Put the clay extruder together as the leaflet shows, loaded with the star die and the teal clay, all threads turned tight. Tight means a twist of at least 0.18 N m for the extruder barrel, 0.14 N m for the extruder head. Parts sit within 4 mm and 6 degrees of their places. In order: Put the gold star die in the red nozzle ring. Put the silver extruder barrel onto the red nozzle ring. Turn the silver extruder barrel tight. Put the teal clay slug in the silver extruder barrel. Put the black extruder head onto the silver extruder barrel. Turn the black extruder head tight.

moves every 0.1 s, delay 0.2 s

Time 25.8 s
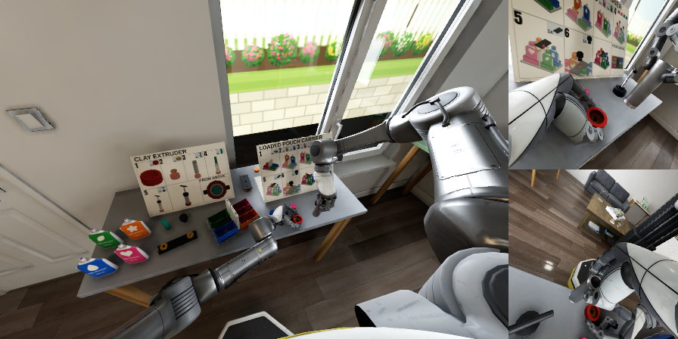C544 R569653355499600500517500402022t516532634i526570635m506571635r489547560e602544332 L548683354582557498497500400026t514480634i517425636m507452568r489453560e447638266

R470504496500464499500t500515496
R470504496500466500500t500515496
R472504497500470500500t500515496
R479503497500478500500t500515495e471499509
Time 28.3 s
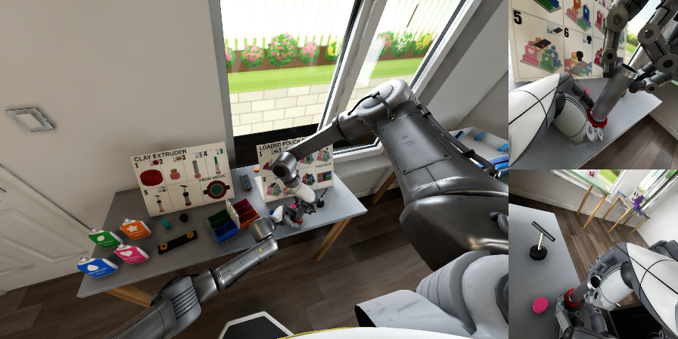C544 R550658354500600500585500447022t515532634i526570635m507571635r489547560e576544343 L548682354582557498497500400026t514480634i517425636m507452568r489453560e448638266

Rt499515495
Rt499515496
R499499498t499515496
R499500498t499515496
R499501498t499515496
R499502499t499515496
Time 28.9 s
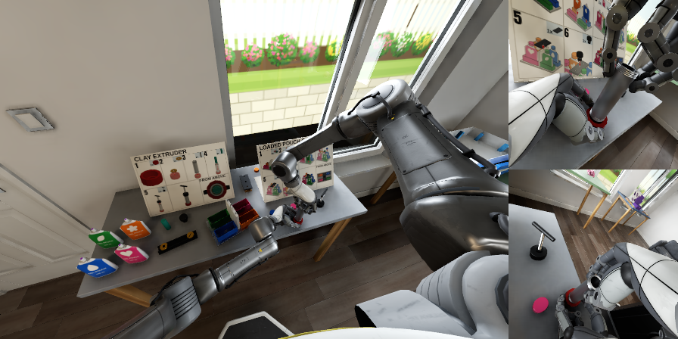C544 R550658354500600500585500447022t515532634i526570635m507571635r489547560e576544343 L548682354582557498497500400026t514480634i517425636m507452568r489453560e448638266

R499502499t499515496
R499502499t499515496
R499502499t499515495
Rt499515495
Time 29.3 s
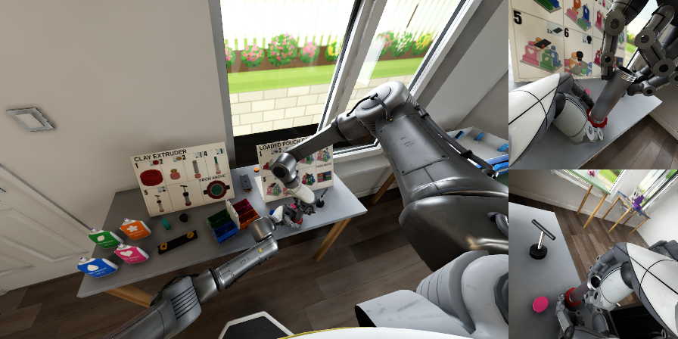C544 R550659354500600500585500447022t515532634i526570635m507571635r489547560e575545343 L548682354582557498497500400026t514480634i517425636m507452568r489453560e448638266

Rt499515495
Rt499515496
Rt499515496
R500499498500503501500t499515496m500493497
R500500498500514500500t499514496
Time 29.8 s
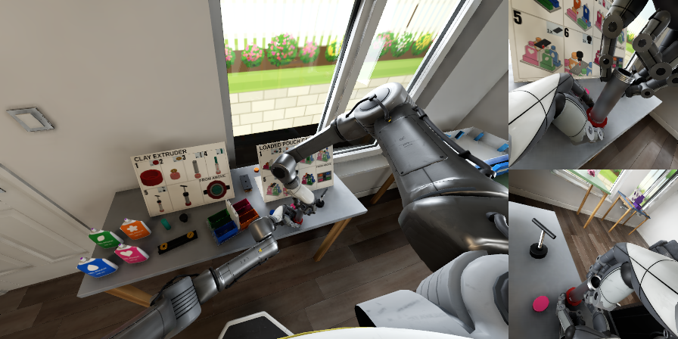C544 R550660354500600500585500447022t515532634i526570635m507571635r489547560e575546343 L548682354582557498497500400026t514480634i517425636m507452568r489453560e448638266

R500500499500527500500t499514496
R500500499500540500500t499514496i499494498m500494498
R500500498500548500500t499514496
R500500498500551501500t499513496e529514490
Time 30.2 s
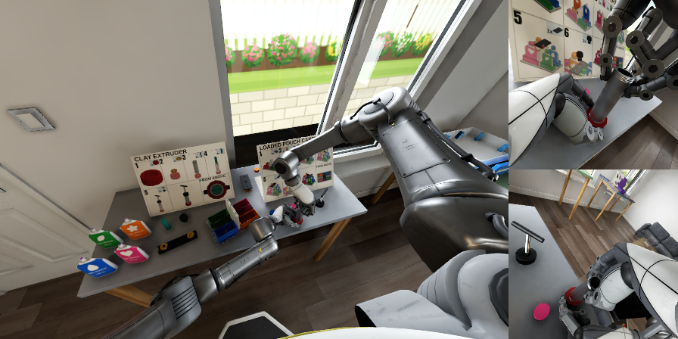C544 R550660354500600500566500425022t515531634i526569635m507571635r489547560e578548343 L548682354582557498497500400026t514480634i517425636m507452568r489453560e448638266

R500500498501552501500t499513496
R500500498501552501500t499513496
R500500497500552501500t499513496
R500500498500552501500t499513497
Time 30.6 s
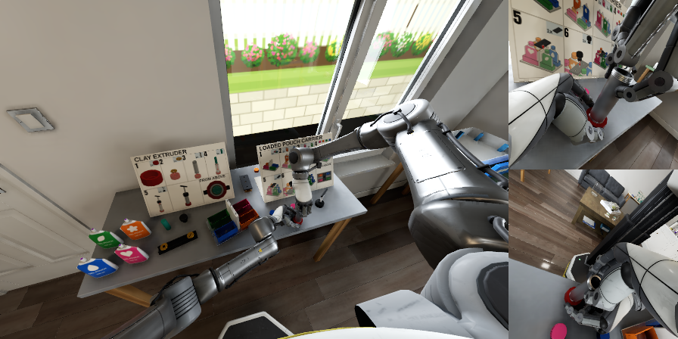C544 R550660354501600500506500400023t515531634i526569635m507571635r489547560e590553338 L548683354582557498497500400026t514480634i517425636m507452568r489453560e448638266

R499500498500552501500t499513497e538501476
R499500498500552501500t499513497
R499500498501552501500t499514496
R499500498501552501500t499514496
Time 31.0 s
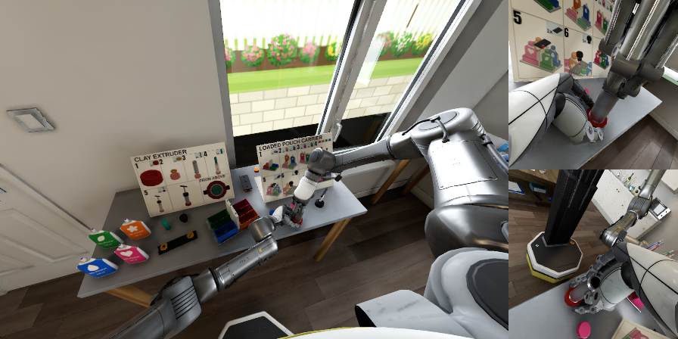C544 R549660354501600499427500431023t515531634i526569635m507571634r489547560e606554329 L548683354582557498497500400026t514480634i517425636m507452568r489453560e447638266

R499500498501552501500t499514496
R499500499501552501500t499513496
R499500499501552501500t499513496
R499500499501552501500t499513496
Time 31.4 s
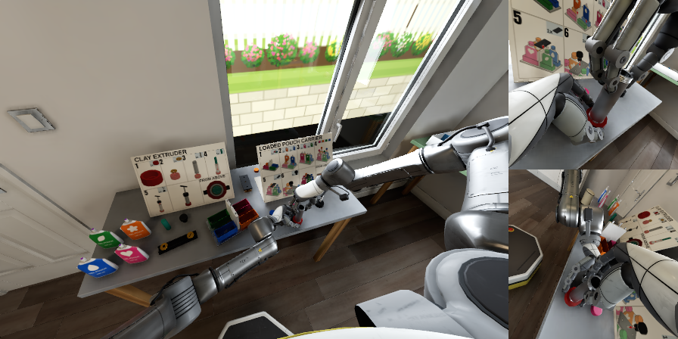C544 R549661354501600499400501502023t515531634i526569635m507571634r489547560e620552318 L548683355582557498497500400026t514480634i517424636m507452568r489453560e447638267

R499500499501552500500t499514497
R499500498501552500500t499514497
R499500498501552500500t499514497 Lt505481497i502521494
R499500499501552499500t499514496 Lt505481497
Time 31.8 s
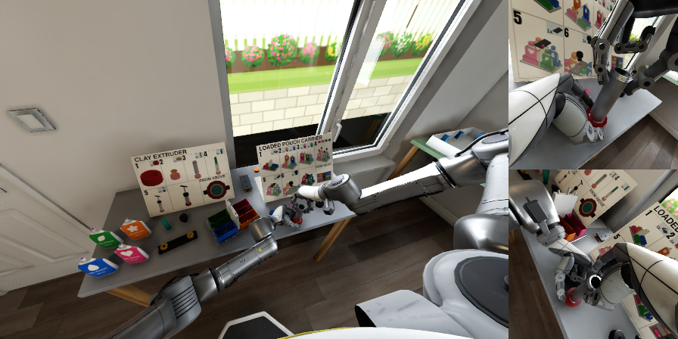C544 R549661354500600499430501571023t515531634i526569635m507571634r489547560e626551312 L548683355582557497497500400025t514480634i517424636m507452568r489453560e447638267

R499500499501552499500t499514496 Lt505481497
R499500498501552499500t499514496i499495499e476527522 Lt505481496
R499500498501552498500t499514496 Lt505481496
R498500499500551498500t499514496 Lt505481496
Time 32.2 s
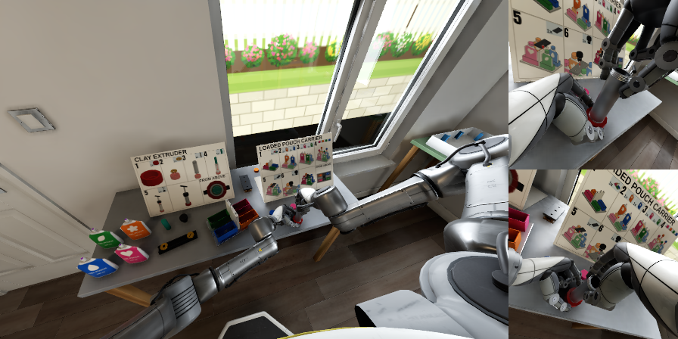C544 R549661354498600499501501600023t515531634i526569635m507571634r489547560e624560314 L548683355582557497497500400026t514480634i516424636m507452568r489453560e447638267

R498500499500549498500t499514496e468525522 Lt504481496
R499500498500540498500t499514496 Lt504481496
R499500498500529498500t499509498i499496499m500496499 Lt504481496
R499499499500515499500t500502500i500499500m500499500
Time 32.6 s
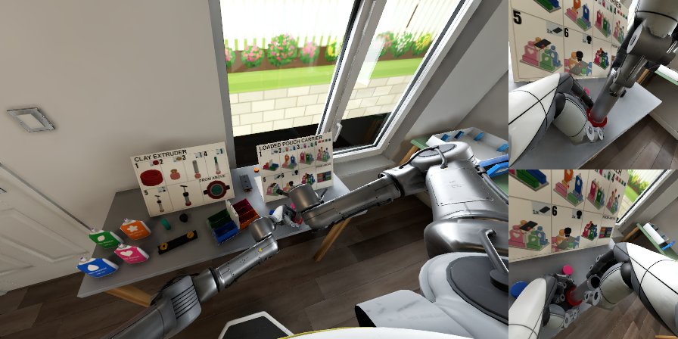C544 R549660354498600500568501574023t515531634i526569635m507571635r489547560e612571323 L548683355582557498497500400025t514480634i516424636m507452568r489453560e448638267

R499499499500501499500t500499500i500501500m500501500
R499499498500486499500e503493499
R499499498500473499500t500500499i500501500m500501500
R499499499500461500500t500499500i500502500m500501500
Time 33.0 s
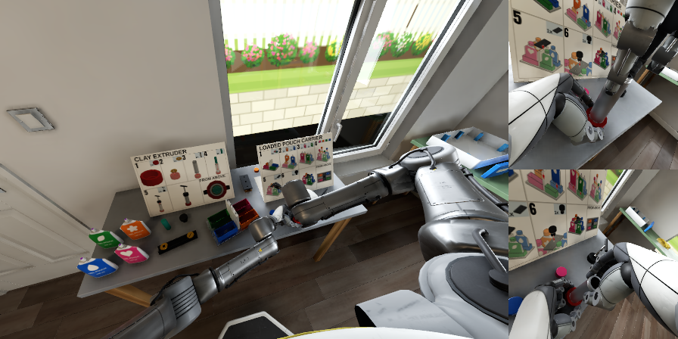C544 R549660354499600500578500563025t515529634i526570635m507572635r489547560e608574325 L548683355582557498497500400026t514480634i516424636m507452568r489453560e448638267

R499499498500452500500t500497500i500503500m500503500e527479482
R500498498501448501500m500503500
R499498498500448501500m500502500e530472476
R500499498500448501500m500500499
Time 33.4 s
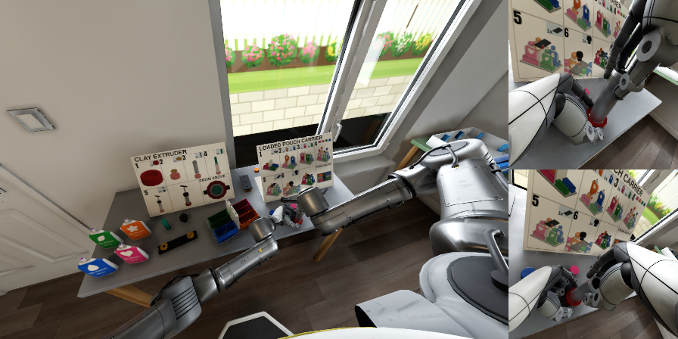C544 R549661354501600500537500593029t515527634i526572635m507573635r489547560e616567321 L548683354582557498497500400026t514480634i516424636m507452568r489453560e448638266

R500499498500447501500i500501500m500499500r500499501e519476481
R500498498500447501500r500499502
R500497498500448502500i500501500m500500501r500498504
R500498498499448502500i500501500m500501500r500499505
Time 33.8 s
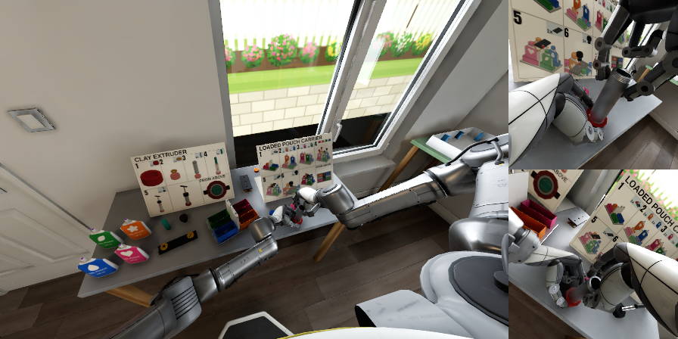C544 R549661354501600500452500588032t515526634i526574635m507575634r489546561e626557312 L548683355582557498497500400026t514480634i516425636m507452568r489453560e448638267

R500498499499448501500m500501500r500498507
R500498499499448501500i500501500e486499517
R500498499499448500500r500499504
R500499499499449500500r500500502
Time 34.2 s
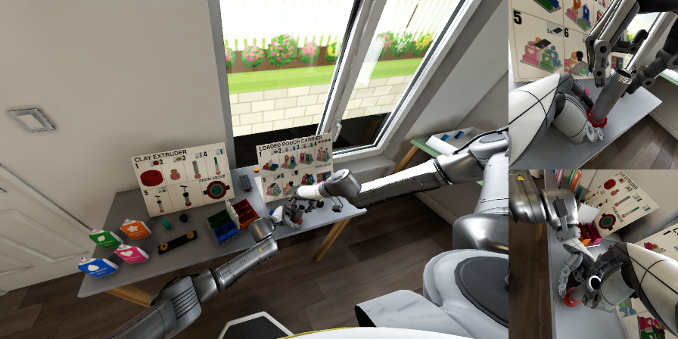C544 R549661354500600501407500538033t515526634i526575635m507575635r489545566e625551313 L548683355582557498497500400026t514480634i516425636m507452568r489453560e447638267

R499498499499448500500r500500502
R499498499499448499500
R499499499499448499500
R499499499499448499500
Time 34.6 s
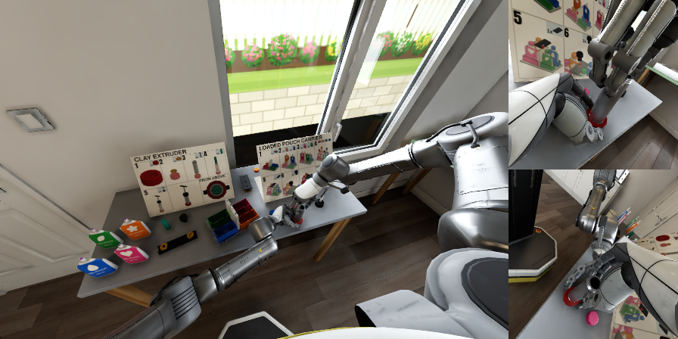C544 R549661354499600501411500453033t515526634i526576635m507575635r489544571e616553322 L548683354582557498497500400026t514480634i516425636m507452568r489453560e447638266

R499498499500448499500
R499498499500448498500
R499498499500448498500e455495523
R499498499500447498500
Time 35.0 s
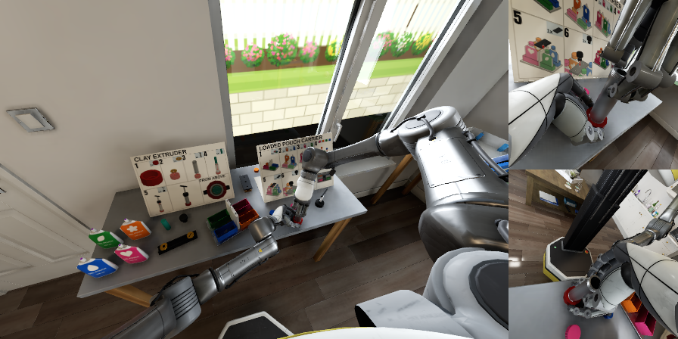C544 R549661354498600501469500405033t515526634i526576635m507575635r489544571e601554333 L548683354582557498497500400026t514480634i516425636m507452568r489453560e448638266

R498498498500447498500
R499499498500448498500
R499498499500451498500t500502500i500499500m500498500
R499498499500460499500t501505500i500495500m500495500
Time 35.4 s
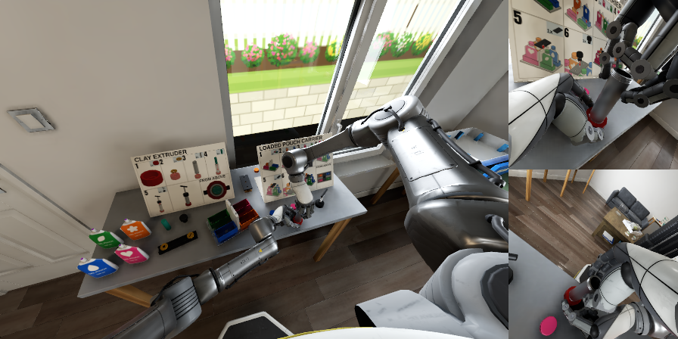C544 R549661353499600500545501411033t515526634i526576635m507575635r489544571e585551340 L548683354582557498497500400026t514480634i516425636m507452568r489453560e448638266

R499498499500471499500t501508500i500492500m500492500
R499499499500485499500t501509500i500490500m500491500
R499499498500495499500t500503499i499501500m500500499r500500499
Rt500509497i499500499m500498498r500500497
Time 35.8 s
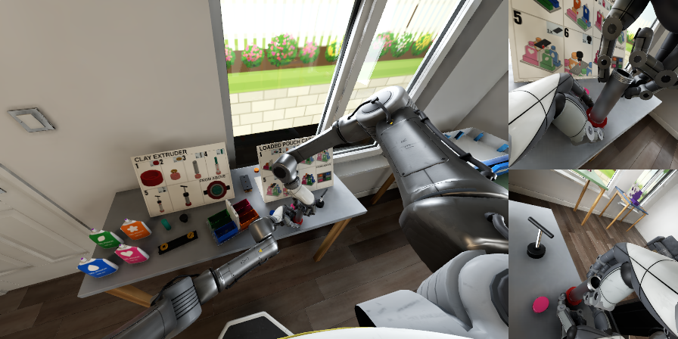C544 R549661354499600500584501446025t515529634i526570635m507571635r489544571e577547343 L548683354582557498497500400026t514480634i516425636m507452568r489453560e448638266

Rt501515495i498498498m499496497
R499499499t501513496i499495498r500500497
Rt501513497i499492498m500491497r500500497
R499499499500504500500t500512497r500500497
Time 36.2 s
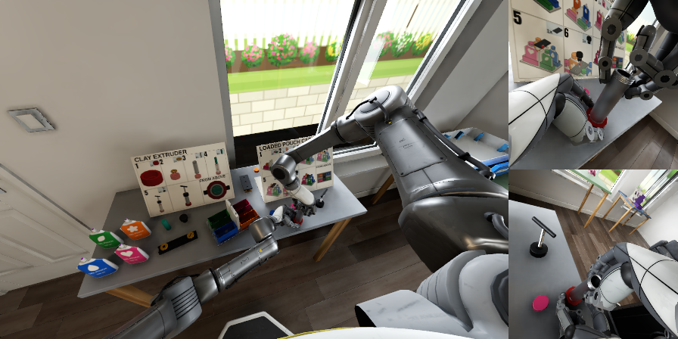C544 R549661354500600500585500447024t516532633i525572635m507572635r489544569e576547343 L548683354582557498497500400026t514480634i516425636m507452568r489453560e448638266

R500499499500514500500t500512497r500500497
R500499499500527500500t500514497i499494499m500493498r500501497e510507498
R500499498500540500500t500514496r500501497
R499499498500548500500t500514496r500501497
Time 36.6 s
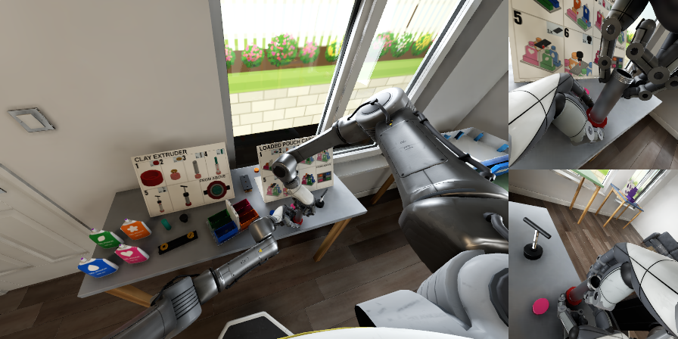C544 R550661354500600500576500435023t515531634i526570635m507571635r489544565e577548343 L548683354582557498497500400026t514480634i517425636m507452568r489453560e448638266

R499499499500551500500t500514496
R500499499500552501500t500513496r500501498
R500499499501552501500t500513496
R500499499501552501500t500513496r500502499e537505482
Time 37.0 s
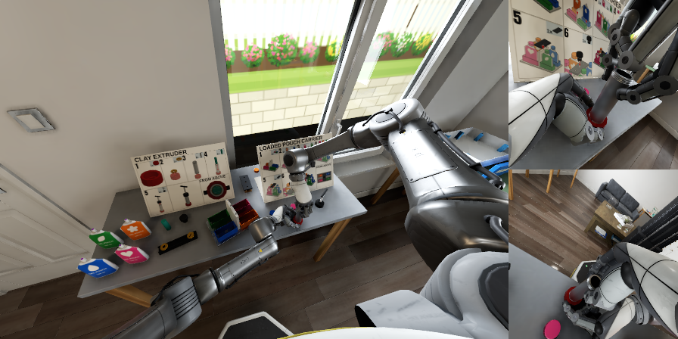C544 R549661354501600500515500401023t515532634i526571635m507571635r489545561e586553340 L548683354582557498497500400026t514480634i517425636m507452568r489453560e448638266

R499499499500551501500t500513496
R499499499500552501500t500513496
R499499499501552501500t500513496
R500499498501552501500t500513496
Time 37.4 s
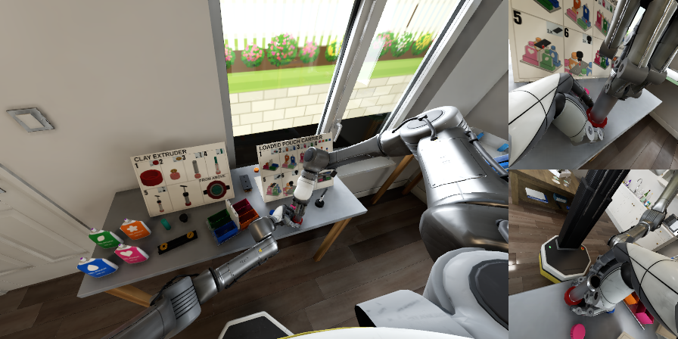C544 R549661354501600500442500419023t515531634i526571635m507571635r489547560e602554332 L548683354582557498497500400026t514480634i517425636m507452568r489453560e447638266

R500499498501552501500t500513496
R500499499501552501500t500513497
R500499499501552501500t499513497
R500499499501552501500t499513497
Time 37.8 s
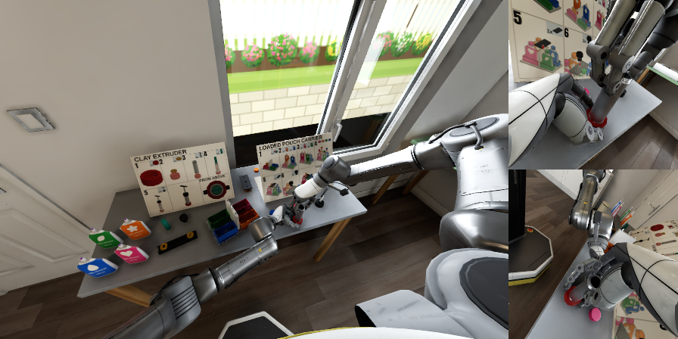C544 R549661354501600499404501473023t515531633i526571635m507571635r489547560e618553321 L548683354582557498497500400026t514480634i517425636m507452568r489453560e447638267

R499499499502552501500t499514496
R499499498502552500500t499514496
R500499498501552500500t499514496
R500499498501552500500t499514496
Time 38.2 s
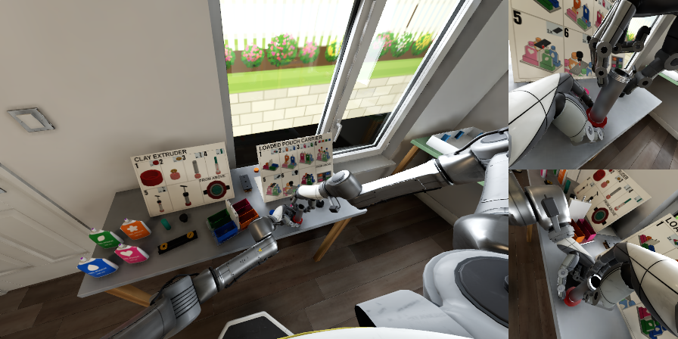C544 R549661354500600499418500557023t515531634i526570635m507571635r489547560e626551312 L548683355582557497497500400026t514480634i516425636m507452568r489453560e447638267

R499499498501552499500t499514496
R499500498501551499500t499514496
R499500498501551499500t499514496e477527521
R499499498501552499500t499514496
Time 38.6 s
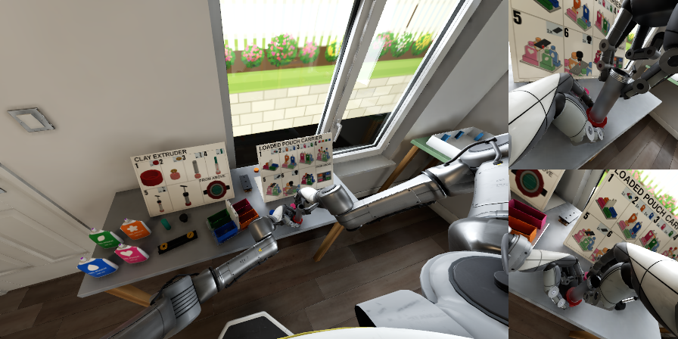C544 R549661354499600499481501598023t515531634i526570635m507571635r489547560e625557313 L548683355582557497497500400026t514480634i516424636m507452568r489453560e447638267

R498499499500552498500t499514496e467528525
R498499498500549498500t499514496
R498499498500540498500t499514496e472518518
R499499498500529498500t499509498i500496499m500495498
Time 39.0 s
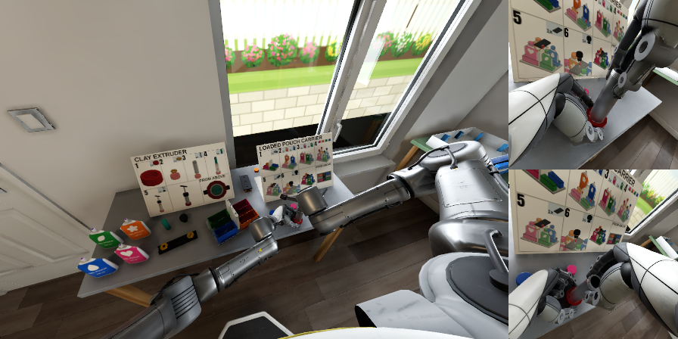C544 R549661354498600500555501584023t515531634i526570635m507570635r489547560e616568321 L548683355582557498497500400026t514480634i516424636m507452568r489453560e448638267

R499499499500515498500t500502500i500499500m500499500
R499498499t500499500i500501500m500501500
hold
Rt500500499i500501500m500501500
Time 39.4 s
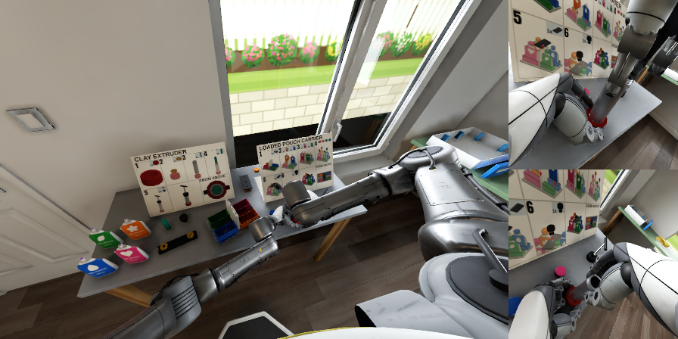C544 R550661354499600500580500559024t515530634i526570635m507571635r489547560e608574325 L548683354582557498497500400026t514480634i516425636m507452568r489453560e448638267

Rt500500499i500502500m500501500
Rt500497500i500504500m500503500
Rm500503500
hold
hold
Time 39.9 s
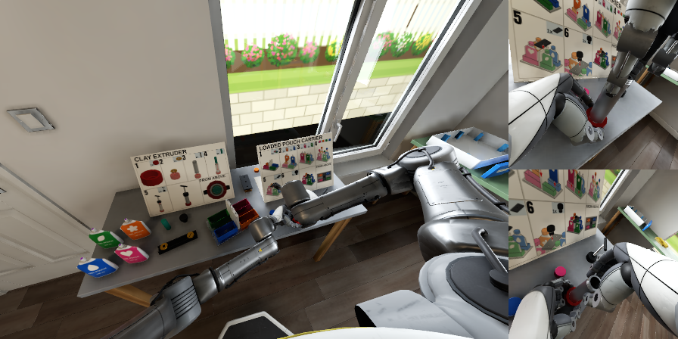C544 R550661354500600500580500559030t515527634i526574635m507574635r489547560e607574326 L548683354582557498497500400026t514480634i516425636m507452568r489453560e448638267

R499499499500497500500m500501500r500498504
R499499499500486500500r500497507
R500499499500473500500r500497507
R500499498500461500500r500499506e522482487
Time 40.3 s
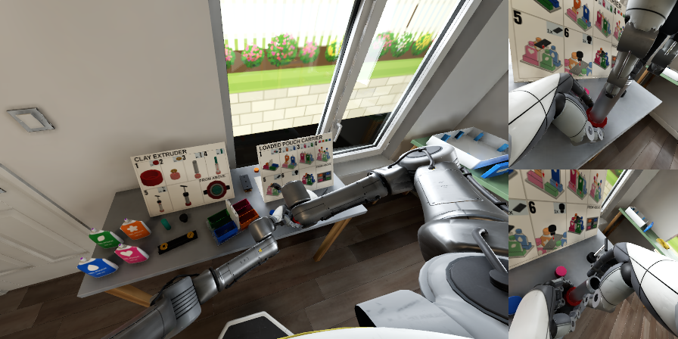C544 R549661354500600500578500563033t515526634i526575635m507575635r489546562e608574326 L548683354582557498497500400026t514480634i516425636m507452568r489453560e448638266

R500499498500452501500r500500504
R499498499500448501500r500500503e530473478 Lt503481497
R500499498501448501500
R500499498501448501500e523474479
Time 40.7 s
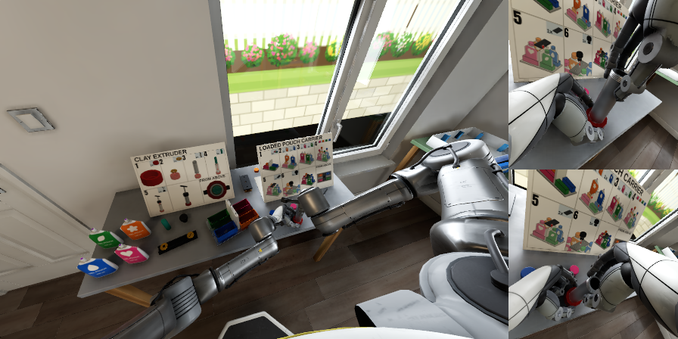C544 R549661354500600500537500593033t515526634i526575635m507576635r489544569e616567320 L548683354582557498497500400026t514480634i516425636m507452568r489453560e448638266

R500499498500448501500
R500498499499448501500
R500498499499448501500
R500498499500448502500
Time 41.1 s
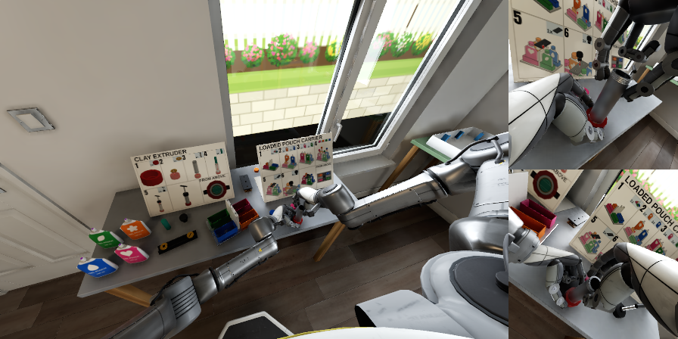C544 R549661354501600500452500588034t514526634i526575635m507576635r489544571e625556313 L548683355582557498497500400026t513480634i516425636m507452568r489453560e447638267

R500498499499448501500
R501498499499448500500e486500516 Le501498502
R500498499499448500500
R501500498499448500500
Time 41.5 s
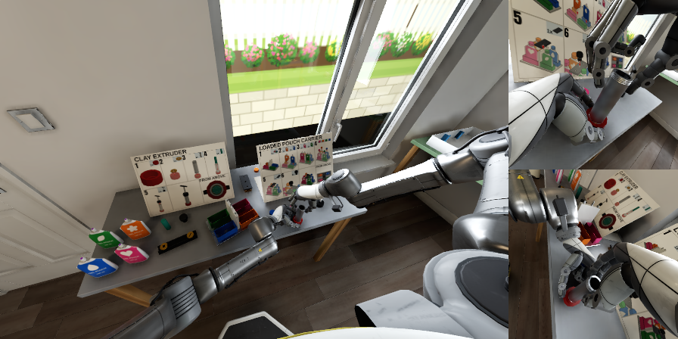C544 R549661354500600501404500528034t514526634i526575635m507576635r489544571e625551313 L548683355582557498497500400026t513481634i516425636m507452568r489453560e447638267

R499499499499448500500
R499499499499449499500e463505532
R499498499499448499500
R499498499499448499500
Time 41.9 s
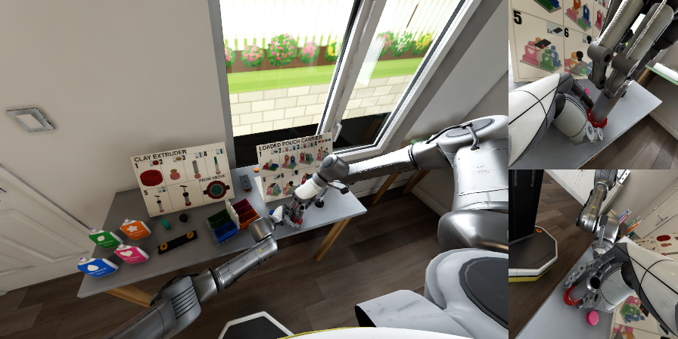C544 R549661354499600501412500453034t514526634i526575635m507576635r489544571e617554321 L548683354582557498497500400026t513481634i516425636m507452568r489453560e447638266

R499499499499448498500
R499499499500448498500
R499498499500448498500e457497522
R499498499500448498500
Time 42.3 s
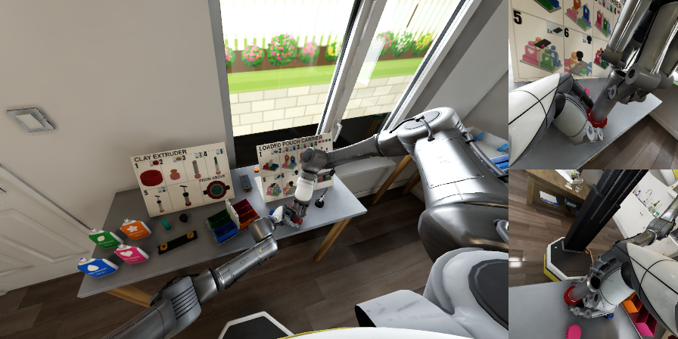C544 R549661354498600501470500405034t514526634i526575635m507576635r489544571e601555333 L548683354582557498497500400026t513481634i516425636m507452568r489453560e447638266

R499498499500448498500
R499499499500448498500e463489513
R499499499500451498500t500502500i500498500m500497500
R499498499500460499500t501505500i500494500m500494500
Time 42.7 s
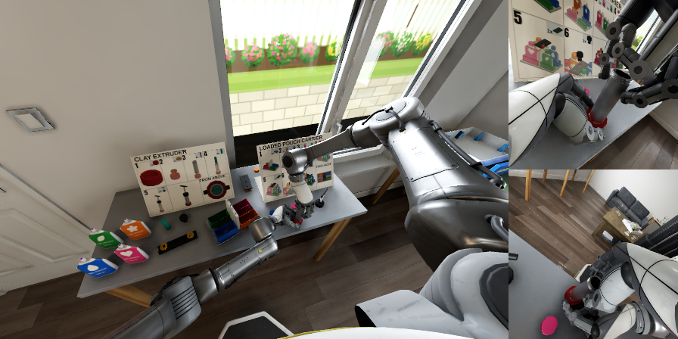C544 R549661354499600500545501411034t514526634i526575635m507576635r489544571e586552340 L548683354582557498497500400026t513481634i516425636m507452568r489453560e448638266

R500498498500471499500t501508500i500491500m500491500
R500499498500485499500t502509500i500495500m500495500
Rt500498500i500495500m500500499
Rt500504498i499498499m499497498
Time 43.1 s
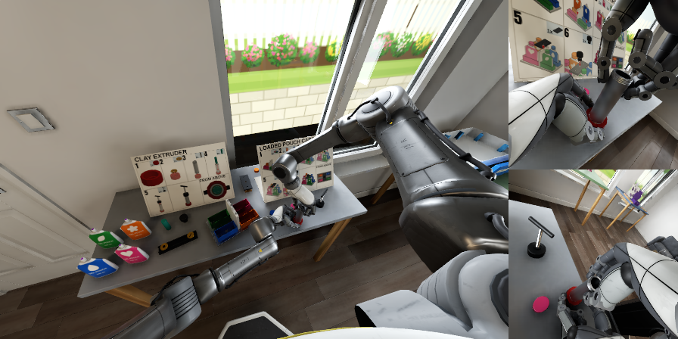C544 R550661354499600500583501444025t515529634i526570636m507571636r489544571e577547343 L548683354582557498497500400026t513481634i516425636m507452568r489453560e448638266

Rt501511497i499495498m499493497r500500497
Rt501514496
Rt501511498i499496499r500500497 Lt502480496
R499499499500503500500t501511498r500500497 Lt502480496
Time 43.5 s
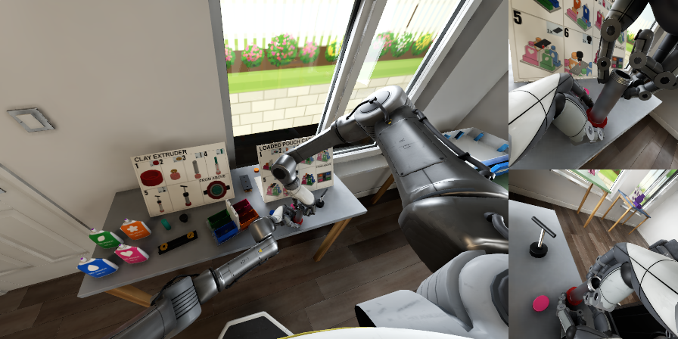C544 R550661354499600500584500446023t515530634i526568635m506570635r489544569e576547343 L548683354582557498497500400026t513481634i516425636m507452568r489453560e448638266

R499499498500514500500t501511498i499495499r500500497 Lt502480496
R500499498500526500500t501511497r500500497 Lt502480496
R501500498500539500500t501513497i499494498m500493498r500501497 Lt502480496
R501500498500548500500t501514496m500492498r500501497 Lt502480496
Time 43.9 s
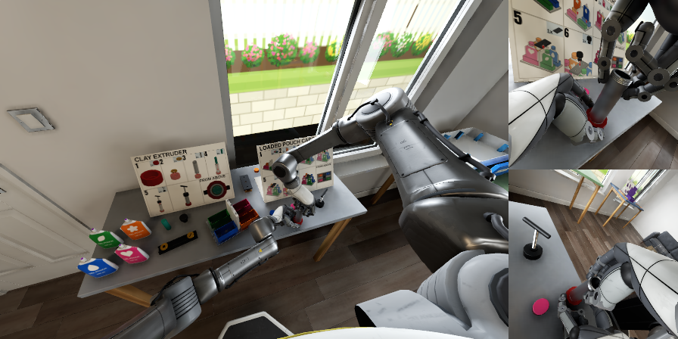C544 R550661354500600500576500435023t515530634i526568635m506570635r489544566e577548343 L548683354582557498497500400026t513481634i517425636m507452568r489453560e448638266

R501499498500551500500t501515496i499493498r500501497e528513490 Lt502480496
R500499497500552501500t501515496m500492497 Lt502480496
R499499497500552501500t500515496r500501498 Lt502480496
R500499498500552501500t500515496 Lt502480496
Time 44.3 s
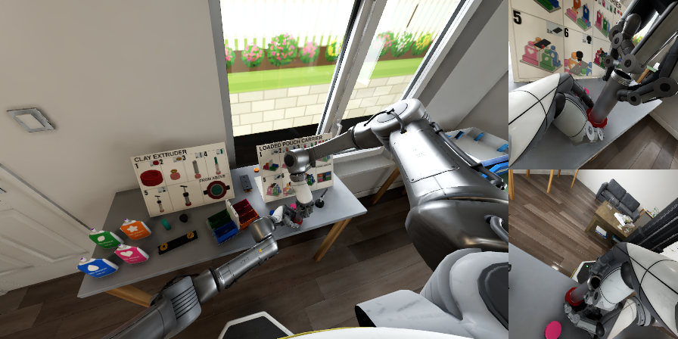C544 R550661353501600500516500401022t515530634i526568635m507570636r489545562e587553340 L548683354582557498497500400026t513481634i517425636m507452568r489453560e448638266

R499499498501552501500t500515496r500502499e538503479 Lt502480496
R499499497501551501500t500515496 Lt502480496
R499499497500552501500t500515496 Lt502480496
R499499498500552501500t500515496 Lt502480496
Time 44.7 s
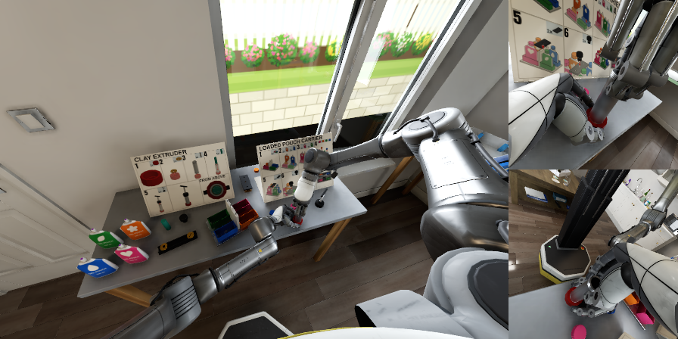C544 R549661353501600500450500414022t515530634i526568635m507570635r489546560e603555332 L548683354582557498497500400026t513481634i517425636m507452568r489453560e447638266

R499499498501552501500t500515496 Lt502480496
R498499498501552501500t500515496 Lt502480496
R498499498501552501500t500515496 Lt502480496
R498499499501552501500t500515496 Lt502480496
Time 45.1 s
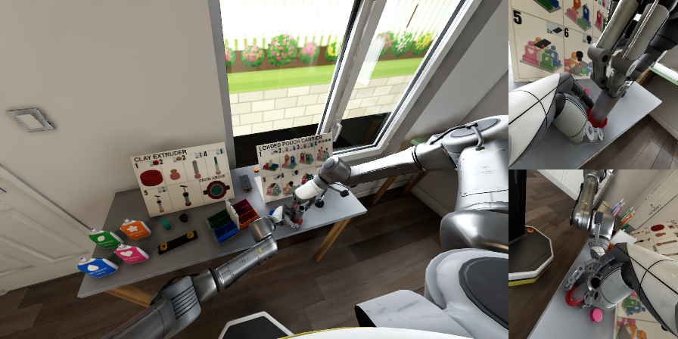C544 R549661353501600499404501473022t515530634i526568635m507570635r489547560e618553320 L548683354582557498497500400026t513481634i517425636m507452568r489453560e447638266

R498499499502552501500t500515496 Lt502480496
R498499499502552500500t500515496 Lt502480496
R498499499501552500500t500515496 Lt502480497
R498500499501551500500t500515496 Lt502481497
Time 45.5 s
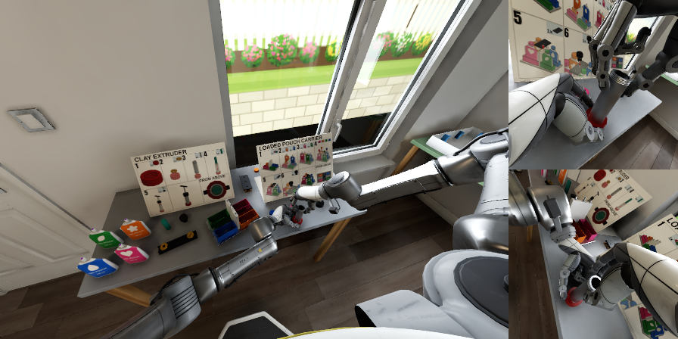C544 R549661354500600499418500557022t515530634i526568635m507570635r489547560e626552312 L548683355582557498497500400026t513480634i516425636m507452568r489453560e447638267

R498500499501551500500t500515496 Lt502481497
R498499499501552499500t500515496 Lt502480496
R499499500501552499500t500515496e476526522 Lt502480496
R499500500501552498500t500515496 Lt502480496
